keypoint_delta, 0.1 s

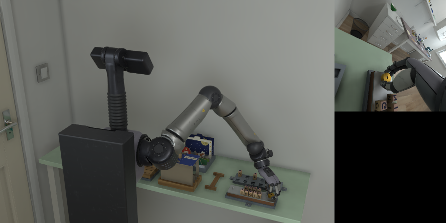R 408 874 1312, 1 100 0, 49 0 -87, 19, tips 12 23 104, 20 53 106, 5 55 105, -9 36 47. Base. Camera 917, 0 36 93, 100 1 0

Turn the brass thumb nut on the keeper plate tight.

R499500501516499490478499510t503512498i499494498m500496498r500500500 B500500500
